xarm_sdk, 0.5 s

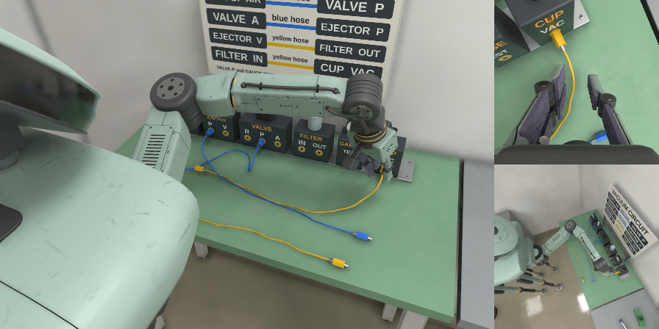R 724 -300 97, 34 -20 -92, -42 -91 4, 29. Base. Camera 5 -347 699, 67 37 -65, 43 -90 -6
arm.set_servo_cartesian([723.9, -299.5, 97.0, 177.5, -23.1, -24.0])
arm.set_gripper_position(202)
base.move(0.0, 0.0, 0.0)

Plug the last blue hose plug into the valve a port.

arm.set_servo_cartesian([670.6, -289.8, 96.3, 186.3, -24.6, -47.7])
